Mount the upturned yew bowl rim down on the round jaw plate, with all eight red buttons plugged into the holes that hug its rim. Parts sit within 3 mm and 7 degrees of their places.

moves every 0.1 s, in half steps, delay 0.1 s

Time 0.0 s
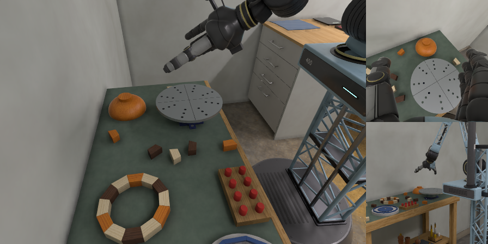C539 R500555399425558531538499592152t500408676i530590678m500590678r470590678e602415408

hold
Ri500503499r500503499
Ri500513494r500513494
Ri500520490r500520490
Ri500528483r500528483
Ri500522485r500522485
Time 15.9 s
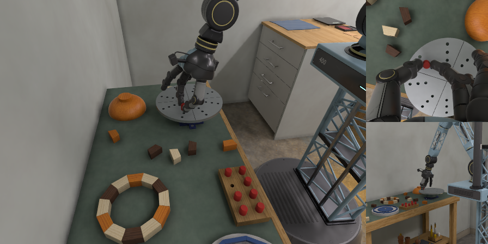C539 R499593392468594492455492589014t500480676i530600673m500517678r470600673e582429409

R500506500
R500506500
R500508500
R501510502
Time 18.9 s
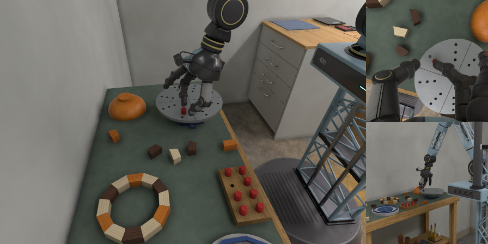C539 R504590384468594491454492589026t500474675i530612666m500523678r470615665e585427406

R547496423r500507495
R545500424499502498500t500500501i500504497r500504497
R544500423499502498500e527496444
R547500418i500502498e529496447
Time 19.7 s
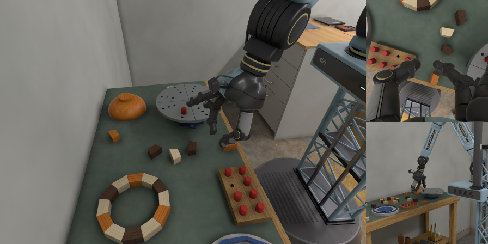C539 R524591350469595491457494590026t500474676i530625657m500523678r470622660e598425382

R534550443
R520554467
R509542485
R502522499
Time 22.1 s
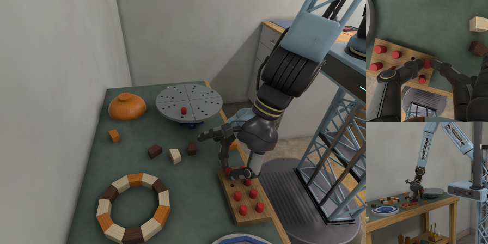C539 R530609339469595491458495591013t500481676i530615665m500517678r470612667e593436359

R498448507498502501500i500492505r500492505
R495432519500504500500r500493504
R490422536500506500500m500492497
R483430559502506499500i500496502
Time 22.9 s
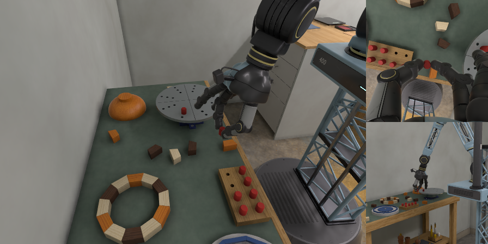C539 R525587359468595494465494593013t500481676i530600673m500518678r470599674e603423382

R472500601503510500500
R473502599503510500500
R473504599503510500500
R476510592501508502500
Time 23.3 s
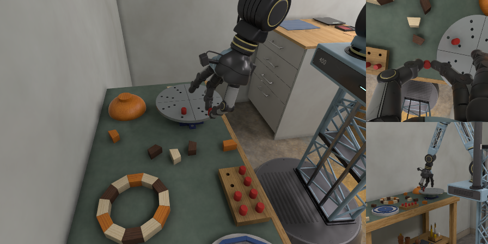C539 R519588380467594497471493596013t500481676i530599674m500518678r470599674e599422392

R477518578501506502500i500501500r500501500
R485524555
R492524532502502499500
R498516514
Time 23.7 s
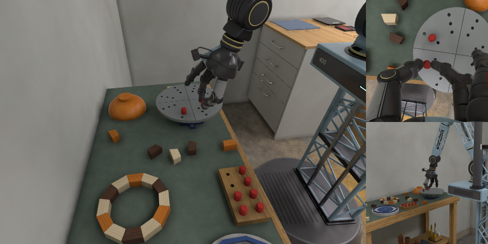C539 R515592394467594499475492596013t500481676i530600674m500518678r470600674e593424400

hold
hold
hold
R499500498
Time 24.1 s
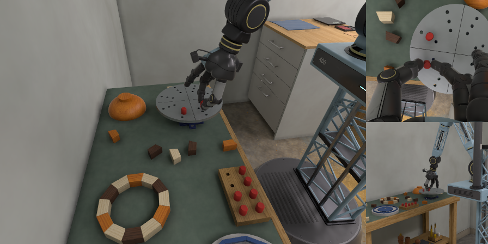C539 R515593395467594500475492597013t500481676i530600674m500518678r470600674e591425400

R498504497
R499508496
R500508497
R499506498
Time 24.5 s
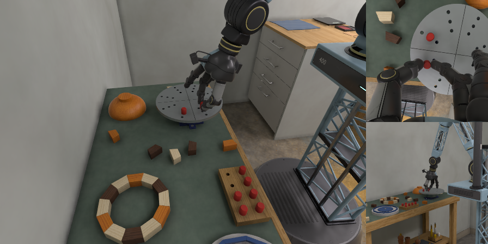C539 R515594395467594500475492597013t500481676i530600674m500518678r470600674e590425399

R500506500
R500508500
R500510500
R500510500
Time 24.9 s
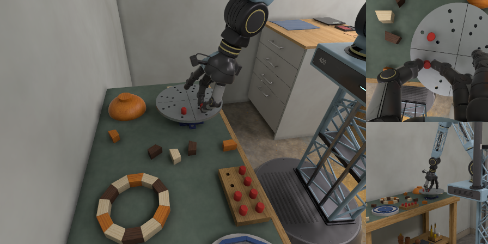C539 R515595394467594500475492597013t500481676i530600674m500518678r470600674e589426399

R501510502
R501510502
hold
R500500500
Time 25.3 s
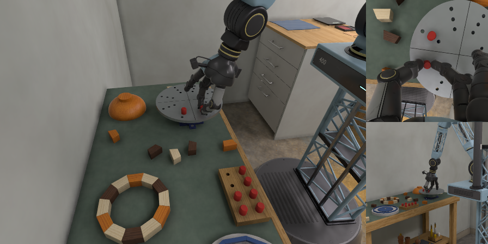C539 R515597395467594500475492597013t500481676i530600674m500518678r470600674e587427398

hold
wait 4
R498500501t500504499m500493498
R498500501498498501500t500502499m500497499
Rt500499500m500501500
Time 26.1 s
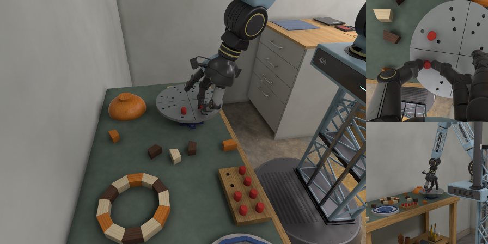C539 R515597395467594500475492597013t500481676i530600674m500518678r470600674e587427398

R500500500500498500500
Rt500499500m500501500
Rt500499500
Rt500497500m500502500
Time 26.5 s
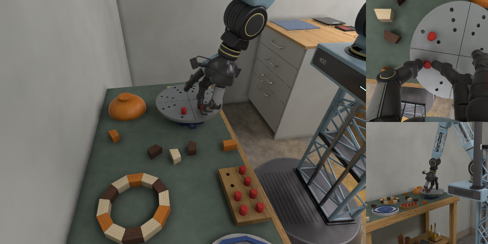C539 R515597395467594499474492596016t500480676i530600674m500520678r470600674e587427399

Rt500493500i500506497m500505499r500506497
Rt500493500i500515491m500504500r500515491
Rt500493500i500518488m500502500r500516490
R500500500500502500500t500495500i500516488r500513491
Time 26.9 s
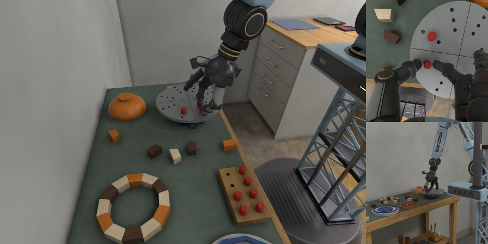C539 R515597395467594499474492596024t500476676i530606671m500523678r470606671e587427399

Rt500496500i500509493r500509493
R500490500i500507494r500506495
R502474499t500499501r500505495
R511464479500494500500t500501501r500504496
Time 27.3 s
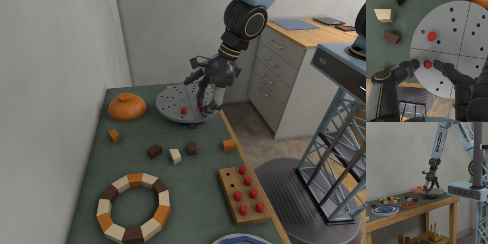C539 R515597394467594499475492596029t500471675i530622659m500524678r470620661e588427399

R523466452500486500500t500503500i500502498r500504496
R531476425500480500500r500503497
R538486412499474498500
R540494405499468498500i500503497
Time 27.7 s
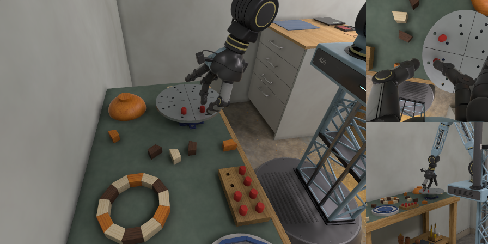C539 R519590386467594496467492594028t500473676i530623659m500524678r470620661e596423398

R540498408499466498500r500503497
R538500409499464498500r500503497
R540500411498464497500r500506495
R538500412496464498500r500507494
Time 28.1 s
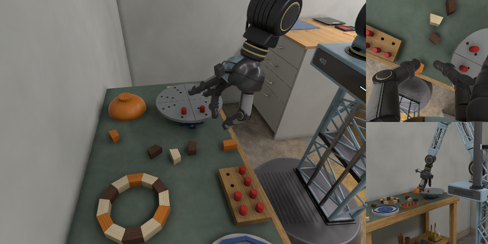C539 R527589366470595489446492584027t500474676i530622659m500524678r470618663e599422395

R538502412496464498500r500508493
R538510409497464500500r500503497
R538518409499464498500
R533534419498468497500
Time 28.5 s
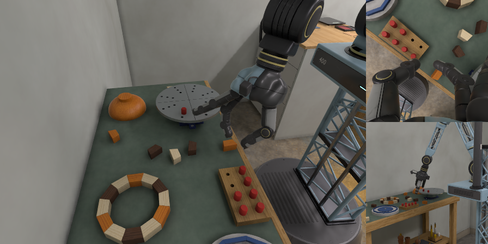C539 R535590347474595480426494567027t500474676i530622659m500524678r470625657e597423394

R525548435498474497500
R516554459497484500500
R510548480497492500500
R505528494
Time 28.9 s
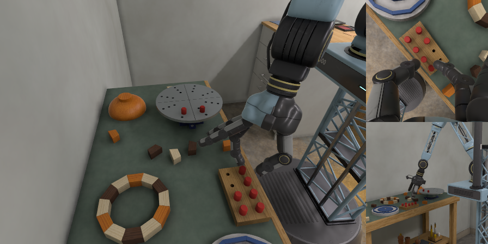C539 R540599333480595476415495552027t500474676i530622659m500524678r470624657e589428386

R501510502500498500500
R501502502
hold
hold
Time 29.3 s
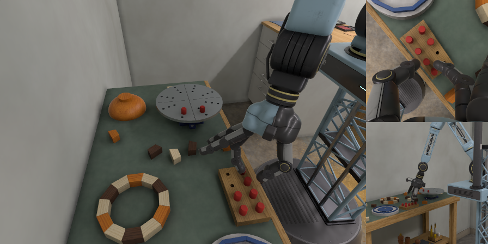C539 R541602332480595475414495550027t500474676i530622659m500524678r470624657e586431384

hold
R501514502
R501530502
R500536500
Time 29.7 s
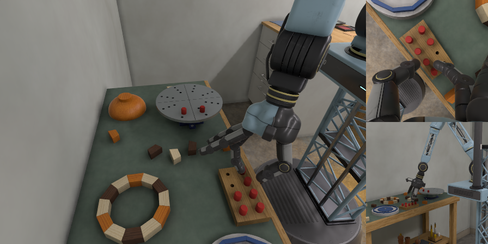C539 R541603333480595475414495550027t500474676i530622659m500524678r470624657e585431383

R500528500t500501500i500502498m500498500
R498516501t500505500m500495500
R500506500m500495500
Rt500505500m500495500
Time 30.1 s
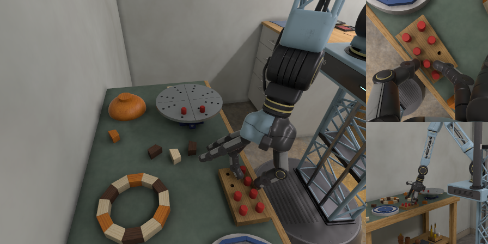C539 R541609333480595475414495550024t500475676i530622660m500522678r470624657e582435379

Rt500505500m500495500
Rt500505500m500495500
Rt500501500m500497499
Rt500503499i500502498m500493497r500497503
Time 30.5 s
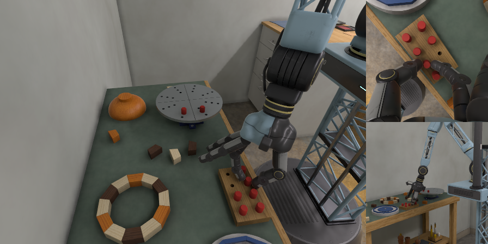C539 R541610333480595475414495550015t500480676i530621660m500518679r470624657e582435378

Rt500506497i500497502m500488495r500493506
R500500500500498500500i500493505m500490496
R500492500i500492506r500492506
R498480501500502500500t500506498i500495503m500491497r500492506
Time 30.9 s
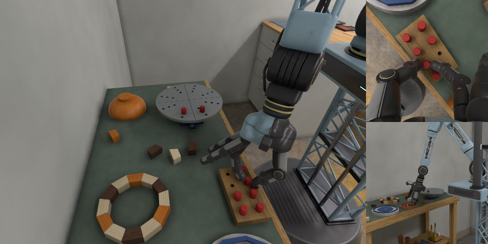C539 R541610333480595475414495550013t500480676i530615665m500516678r470619662e582435378

R500460503i500499501r500492506
R496442505500504500500r500492505
R486426521500506500500t500505498m500492497r500492505
R471420538500512500500r500493504
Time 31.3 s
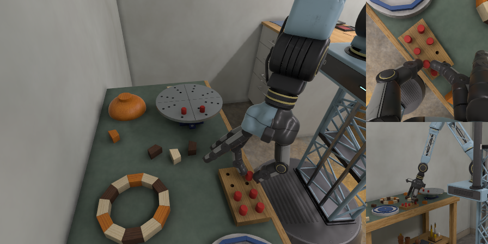C539 R540602333480595475414495551013t500480676i530607671m500516678r470610668e586430384

R454432558500516500500r500493504
R440452572500518500500t500505499i500501499
R431476581500520500500r500496502
R429490585501522502500
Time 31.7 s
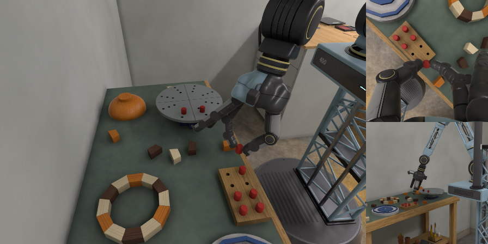C539 R532588344477595478420495560014t500480676i530609670m500516678r470602673e593424399

R431498587501522502500
R431500587501522502500
R429500588501524502500e479510534
R431500587501524502500e479510532
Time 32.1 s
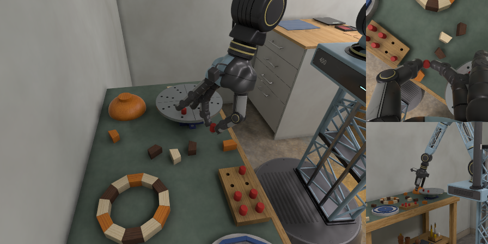C539 R518587362473595482431494572014t500480676i530606672m500516678r470600674e590424407

R429500588501524502500
R429500588501522502500
R429502588501522502500
R431502584501520502500
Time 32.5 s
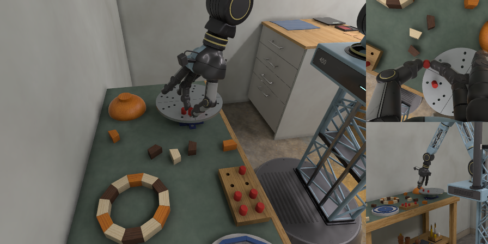C539 R503587381470595487444494582014t500480676i530606672m500516678r470600674e586427415

R436510580501518502500
R442516573501514502500
R458524553501508502500
R475526532501504502500
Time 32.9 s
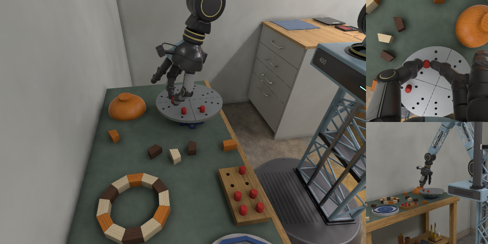C539 R490589398469595491454493589014t500480676i530606672m500516678r470600674e579431421

R490518513501502502500
hold
hold
hold
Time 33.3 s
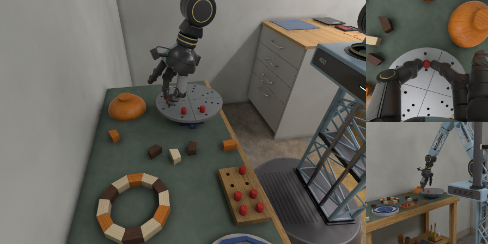C539 R486593402468594492456493590014t500480676i530606672m500516678r470600674e575434422

hold
R500502500
R499506498
R499508498
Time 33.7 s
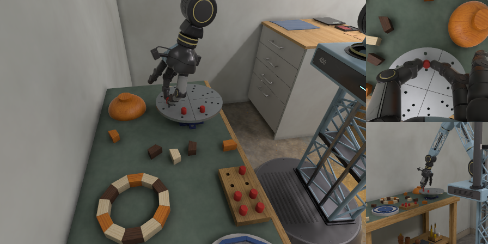C539 R486593402468594492456492590014t500480676i530606672m500516678r470600674e575434421

R500508500
R502506499
R502508499t500506498i500505496m500493498
R500510500
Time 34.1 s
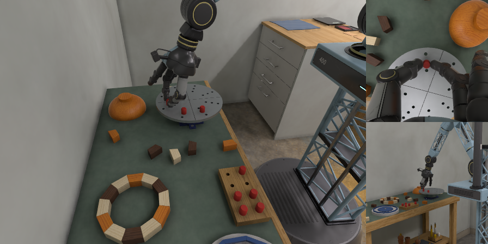C539 R486595402468594492456492590014t500480676i530606672m500516678r470600674e574435421

R500512500
R500510500
R500508500
hold
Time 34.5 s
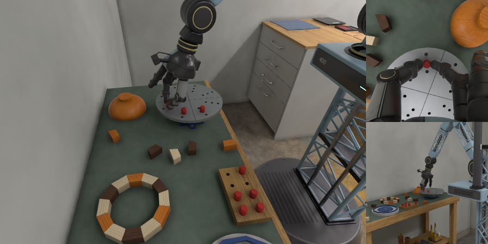C539 R486597402468594492456492590014t500480676i530605672m500517678r470600674e573436421

hold
R500502500
hold
Rt500503499i500505497m500494498
Rt500501500i500502499m500498500
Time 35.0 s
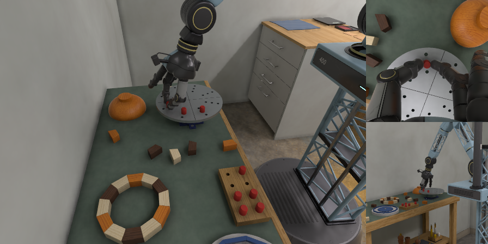C539 R486597402468594492456492590013t500481676i530605672m500517678r470600674e572436421

R500502500500498500500t500499500i500499500m500501500
Ri500498501
Rt500499500m500501500
R500500500t500498500i500497502
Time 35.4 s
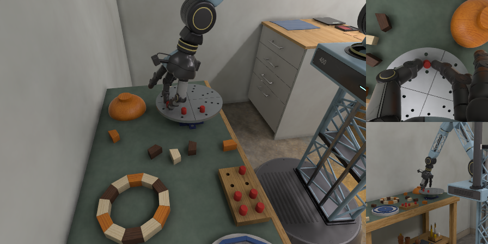C539 R486597402468594492455492589016t500480676i530604672m500519679r470600674e572436421

Rt500496500i500500501m500503500r500503498
Rt500493500i500509494m500506499r500510494
Rt500493500i500515489m500504499r500516490
Rt500493500i500511492r500518488
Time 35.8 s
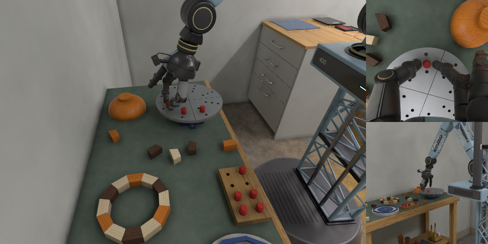C539 R486597402468594492455492589023t500476676i530607671m500523678r470606671e572436421

Rr500513491
Ri500512490r500509493
R500498500500502500500r500505496
R503482498r500503497
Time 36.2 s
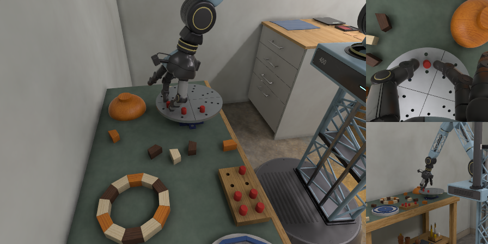C539 R486597402468594492456492589029t500471675i530617664m500524678r470622659e572436421

R508466491500500500500t500501500i500505496
R528462468500498500500t500503500i500505496
R553470441i500504496r500504496
R570482420t500503500r500503497
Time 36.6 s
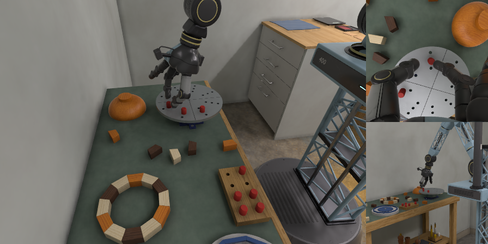C539 R490591398468594492456493589028t500472675i530623659m500524678r470621661e577433420

R576490415i500503497e542474437
R573498421i500503497e537480443
R568500427499500498500r500503497e534484443
R563500428e534486443
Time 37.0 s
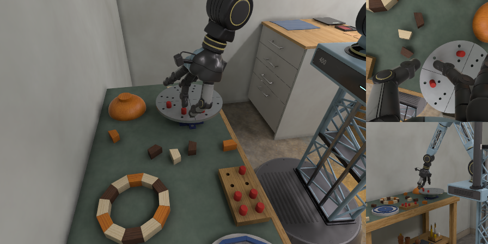C539 R505589381468594492456492589026t500474675i530621660m500524678r470620661e586427407

R560500431499500498500r500503497
R559502436i500503497r500503497
R558500437500500497500r500503497
R556500439r500507494
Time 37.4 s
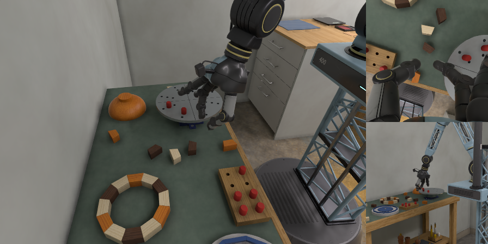C539 R517590367468594491456493589026t500474675i530620661m500524678r470618663e593424395

R553502438499500498500i500503497
R553506441r500508493
R551508442i500503497r500503497
R553514444499500498500i500503497
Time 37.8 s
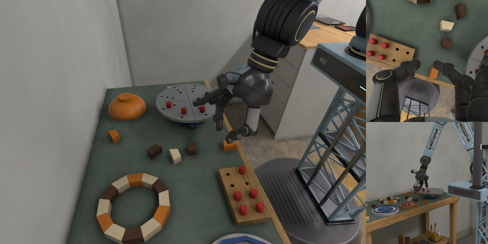C539 R528590354469595491456494590026t500474675i530619662m500524678r470625657e600423384

R549528446i500506494
R545544450
R533552461
R518550478
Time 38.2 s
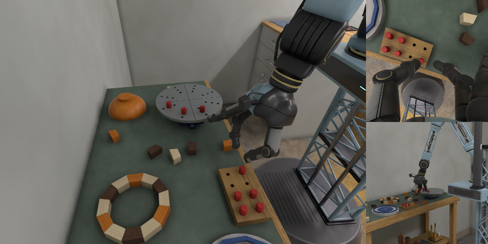C539 R538597343469595490456495590026t500474675i530619662m500524678r470625657e604426371

R506534495
hold
hold
hold
